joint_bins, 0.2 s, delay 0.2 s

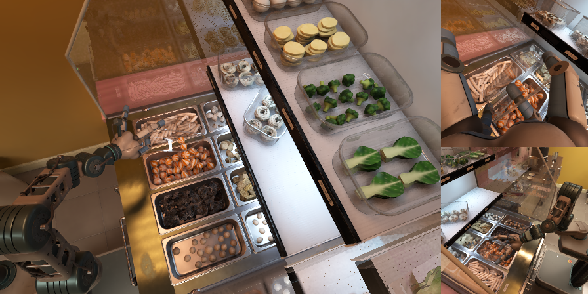R joints -28 -47 12 127 36 -8 144, 514 475 -12, 72 47 -51, 33 -88 -34, 98, tips 0 -126 136, 83 0 161, 0 -9 141, -86 0 160. Torso joints 571. Camera 561 -25 879, 20 38 -91, 94 -33 7

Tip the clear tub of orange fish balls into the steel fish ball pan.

134 127 124 134 121 120 133 133 128 128 128 128 128 128 128 128 128 128 128 128 128
